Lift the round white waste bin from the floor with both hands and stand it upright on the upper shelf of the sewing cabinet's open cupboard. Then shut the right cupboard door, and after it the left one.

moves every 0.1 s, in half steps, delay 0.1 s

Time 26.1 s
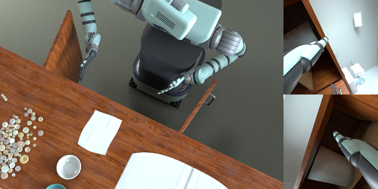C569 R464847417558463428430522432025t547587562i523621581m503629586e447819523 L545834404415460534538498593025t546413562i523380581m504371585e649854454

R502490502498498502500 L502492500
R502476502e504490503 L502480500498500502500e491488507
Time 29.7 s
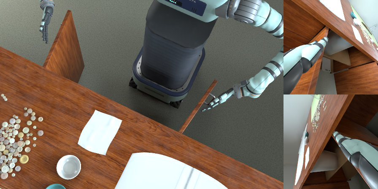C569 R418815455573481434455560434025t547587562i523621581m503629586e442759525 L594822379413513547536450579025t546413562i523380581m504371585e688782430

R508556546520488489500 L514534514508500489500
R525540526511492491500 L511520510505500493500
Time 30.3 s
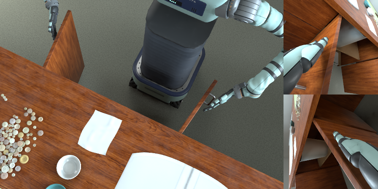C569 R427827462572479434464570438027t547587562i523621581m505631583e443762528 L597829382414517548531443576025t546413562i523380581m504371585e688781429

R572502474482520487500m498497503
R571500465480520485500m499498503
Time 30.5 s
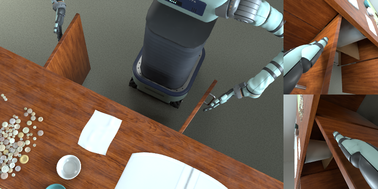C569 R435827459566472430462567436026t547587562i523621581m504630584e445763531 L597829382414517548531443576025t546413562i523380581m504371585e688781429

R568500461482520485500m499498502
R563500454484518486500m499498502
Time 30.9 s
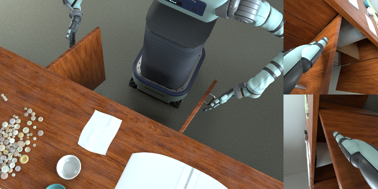C569 R448827450551455426459563434025t547587562i523621581m503628586e449773534 L597829382414517548531443576025t546413562i523380581m504371585e688781429

R547498436490516484500m500501500
R540496433492516485500
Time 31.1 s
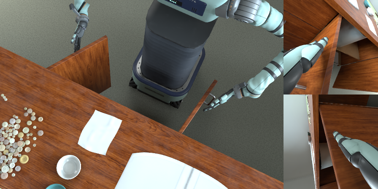C569 R453827445545451426459562433025t547587562i523621581m503628586e451776534 L597829382414517548531443576025t546413562i523380581m504371585e688781429

R532496430494514485500
R526496427494512487500m500501499
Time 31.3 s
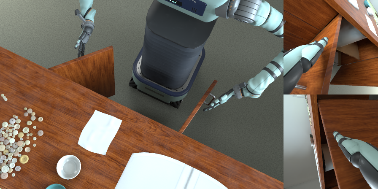C569 R458827435536445425459563434026t547587562i523621581m503629586e454787532 L597829382414517548531443576025t546413562i523380581m504371585e688781429

R519496424496512487500m500499500
R510494425500512486500m500499501
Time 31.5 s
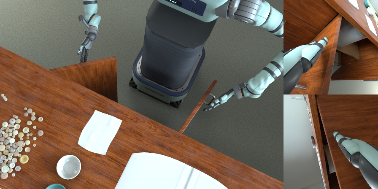C569 R460827426529441425459563434026t547587562i523621581m504630585e457794529 L597829382414517548531443576025t546413562i523380581m504371585e688781429

R504494430502510488500m500500499
R499494435501510490500m500500499e521548467
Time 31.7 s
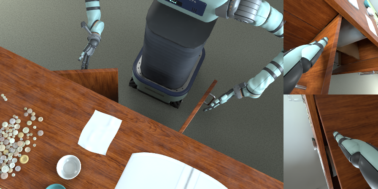C569 R461826418523440424459565436025t547587562i523621581m504629586e459799525 L597829382414517548531443576025t546413562i523380581m504371585e688781429

R494494441501508490500m499500500e521544469
R493494449503506490500m500500501e517534468
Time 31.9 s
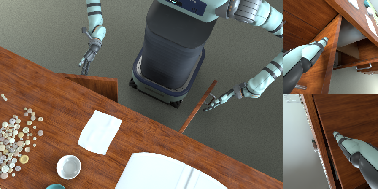C569 R460826411518439423460567438025t547587562i523621581m504629585e461804521 L597829382414517548531443576025t546413562i523380581m504371585e688781429

R490494454503506492500m500500501e512526469
R489494460503506494500e510522471
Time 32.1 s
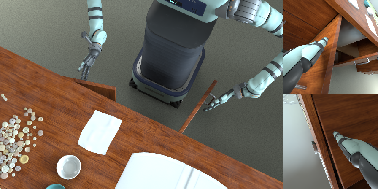C569 R459826406515439422460568439026t547587562i523621581m503629585e462806520 L597829382414517548531443576025t546413562i523380581m504371585e688781429

R491496466503506494500m500500499
R489494474503504494500m500500499
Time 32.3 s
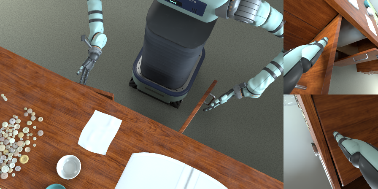C569 R458825400512439421461570440026t547587562i523621581m503629586e464809515 L597829382414516548531443576025t546413562i523380581m504371585e688781429

R491496481503502496500m500501499
R494496485502502498500m501500500
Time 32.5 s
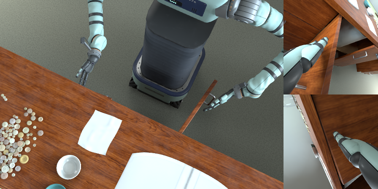C569 R457825398509440420462572442025t547587562i523621581m503629585e464810513 L597829382414516548531443576025t546413562i523380581m504371585e688781429

hold
R498496500m500499501
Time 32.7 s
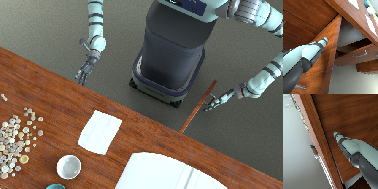C569 R456825396509441420462572442026t547587562i523621581m504629585e464811513 L597829382414517548531443576025t546413562i523380581m504371585e688781429

R500496502
hold
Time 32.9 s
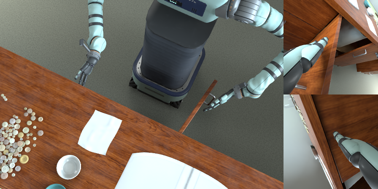C569 R456825396508441420461572443026t547587562i523621581m504629585e464811513 L597829382414516548531443576025t546413562i523380581m504371585e688781429

hold
hold
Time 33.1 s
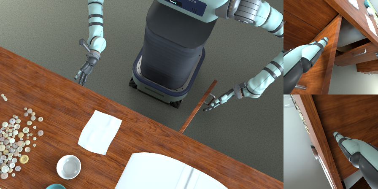C569 R456825396508441420461572443025t547587562i523621581m504629586e464811513 L597829382414516548531443576025t546413562i523380581m504371585e688781429

hold
hold
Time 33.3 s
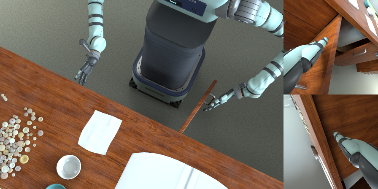C569 R456825396508441420461572443025t547587562i523621581m504629586e464811513 L597829382414516548531443576025t546413562i523380581m504371585e688781429

hold
L500498502
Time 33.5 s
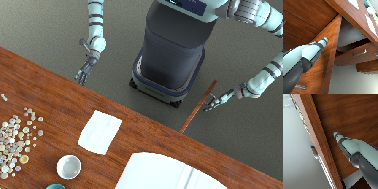C569 R456825396508441420461572443025t547587562i523621581m504629586e464811513 L597829382414516548531443576025t546413562i523380581m504371585e688781429

hold
hold
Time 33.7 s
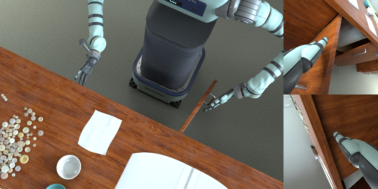C569 R456825396508441420461572443025t547587562i523621581m504629586e464811513 L597829382414516548531443576025t546413562i523380581m504371585e688781429

R505494521 L482498516500502500500
R510490542 L462498529498506500500
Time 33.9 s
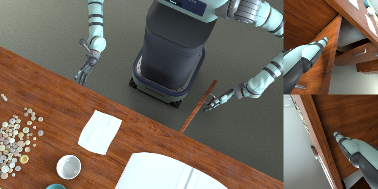C569 R457825398508441420461572443025t547587562i523621581m504629586e465810514 L595829383414516549532443575025t546413562i523380581m504371585e688781429

R516484563 L457498534494514499500
R522480578 L459500537490520497500i500499500
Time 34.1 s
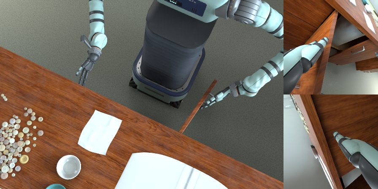C569 R458823404508441420461572443025t547587562i523621581m504629586e465808521 L591830386417518552535444575026t546413562i523379580m504369584e687782427

R522480586 L448502537489524494500i500499500m500502502
R523482584 L440504536487526494500i500501501
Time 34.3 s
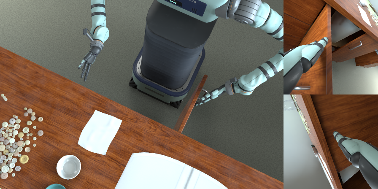C569 R461821413508441419461573443025t547587562i523621581m504629586e466804529 L585830391422522558541447574026t546413562i523378580m504370585e686782422

R519484567 L435504529484524496500i500501500
R513486548 L430504523482522496500
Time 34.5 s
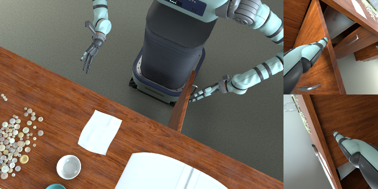C569 R463820421508441419461573443025t547587562i523621581m504629586e467800535 L578831394428526564547450573025t546413562i522379581m504371586e683785416

R508492527 L427506516480520495500i500501501
L424506510480518495500
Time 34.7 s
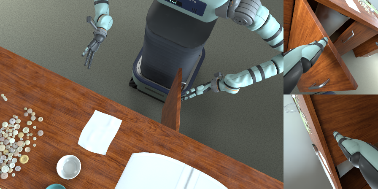C569 R464819424508441419461573443025t547587562i523621581m504629586e467798537 L572832396432531567550453573025t546413562i522379580m504371586e680786412

L421506501478516495500
L419506491477514495500i500500501
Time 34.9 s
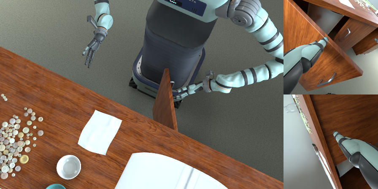C569 R464819424508441420461572443025t547587562i523621581m504629586e467798538 L561834396439539569555459572025t546413562i522380581m504371586e671794404

L420508483477512495500
L422508477476510497500
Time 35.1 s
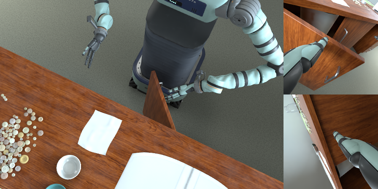C569 R464819424508441420461572443025t547587562i523621581m504629586e467798538 L552835394443546568558464573025t546413562i522379581m504371586e663799400

L429508472474506496500
L437508471477504495500i500501501
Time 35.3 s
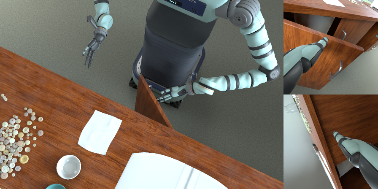C569 R464819424508441420461572443025t547587562i523621581m504629586e467798538 L544837391446553565560470574025t546413562i522379582m504371586e655803396

L446508468477502495500i500500499
L452508467478500497500
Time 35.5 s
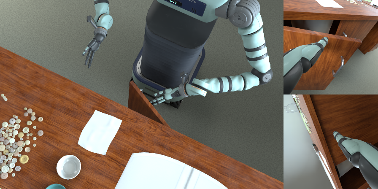C569 R464819424508441420461572443025t547587562i523621581m504629586e467798538 L538838387448559561560475576025t546413562i522380582m504371586e648806394

L458506466480500497500i500499499
L464506467482500496500
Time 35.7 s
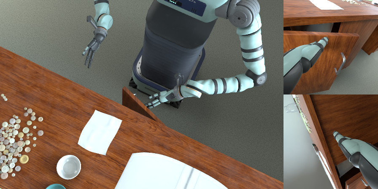C569 R464819424508441420461572443025t547587562i523621581m504629586e467798538 L534839384448563558560479577025t546413562i522380581m503372586e645807393

L470504472482498496500
L475504474484498498500
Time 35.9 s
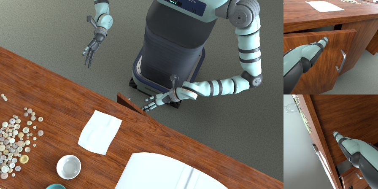C569 R464819424508441420461572443025t547587562i523621581m504629586e467798538 L529841380450568553560484578025t546413562i522379581m504371586e638808391

R502496502 L481504477488498498500
L485502480490498497500
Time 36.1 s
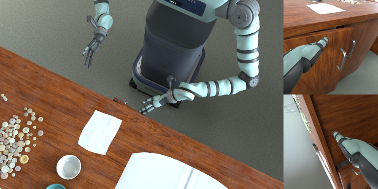C569 R464819424508441420461572443025t547587562i523621581m504629586e467798538 L527841377450571549559487579025t546413562i522379581m504371586e636808390

L490500484492498497500
L493500491494498499500
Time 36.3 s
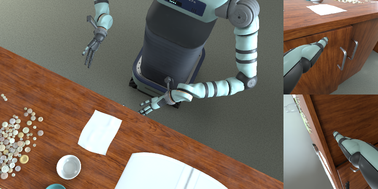C569 R464819425508441420461572443025t547587562i523621581m504629586e467798538 L526842375451573547559488580025t546413562i522379581m504371586e634808390

L497498495
hold
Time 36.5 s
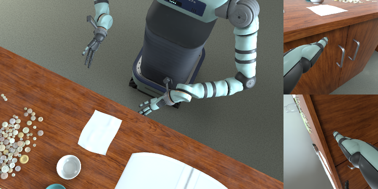C569 R464819425508441420461572443025t547587562i523621581m504629586e467798538 L525842374450574546558489580025t546413562i522379581m504371586e633809390

hold
hold
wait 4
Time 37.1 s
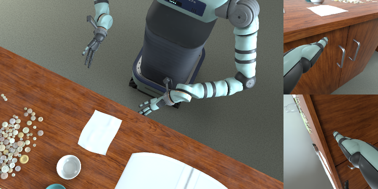C569 R464819425508441420461572443025t547587562i523621581m504629586e467798538 L525842374450574546558489581025t546413562i522379581m504371586e633809390

L516494516
L530488534
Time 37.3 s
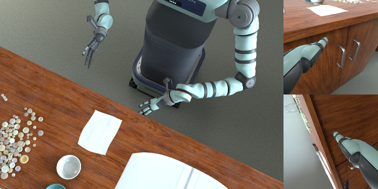C569 R464819424508441420462572443025t547587562i523621581m504629586e467798538 L526842375450574546558489581025t546413562i522379581m504371586e635809391

L541484552
L550482563
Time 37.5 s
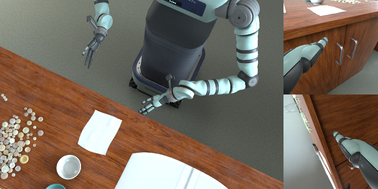C569 R464819424508441420461572443025t547587562i523621581m504629586e467797538 L529841379450574545558490581025t546413562i522379581m504371586e637809392

L553480570
L553482570
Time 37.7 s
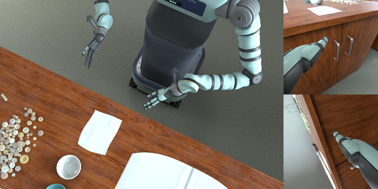C569 R464819425508441420461572443025t547587562i523621581m504629586e467797538 L536838388450574545558490581025t546413562i522379581m504371586e645810398

L543484556
L531488541
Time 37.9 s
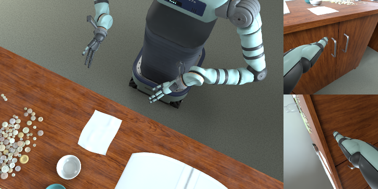C569 R464819425508441420461572442025t547587562i523621581m504629586e467797538 L540837394450574545558490581025t546413562i522379581m504371586e648811401

L517492523
hold
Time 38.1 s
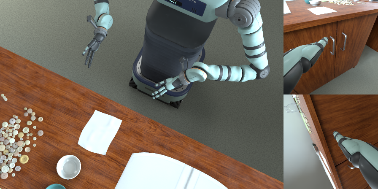C569 R464819425508441420461572443025t547587562i523621581m504629586e467798538 L543836397450574545558490581025t546413562i522379581m504371586e652811404

hold
hold
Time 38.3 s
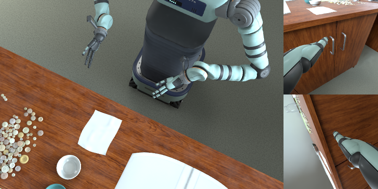C569 R464819424508441420461572443025t547587562i523621581m504629586e467798538 L543836397450574546558490581025t546413562i522379581m504371586e653810404

hold
hold
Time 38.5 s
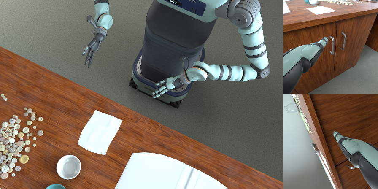C569 R464819424508441420461572443025t547587562i523621581m504629586e467798538 L543836397450574546558489581025t546413562i522379581m504371586e653810404

hold
hold
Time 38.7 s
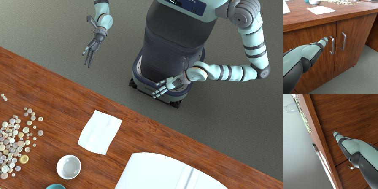C569 R464819424508441420461572443025t547587562i523621581m504629586e467798538 L543836397450574546558489581025t546413562i522379581m504371586e653810404

hold
hold
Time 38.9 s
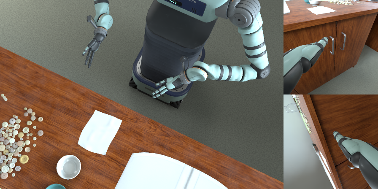C569 R464819424508441420461572443025t547587562i523621581m504629586e467798538 L543836397450574546558489581025t546413562i522379581m504371586e653810404

hold
hold
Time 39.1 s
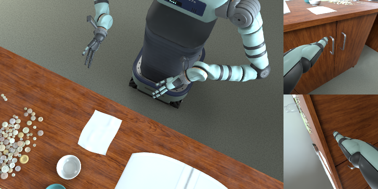C569 R464819424508441420461572443025t547587562i523621581m504629586e467798538 L543836397450574546558489581025t546413562i522379581m504371586e653810404

done
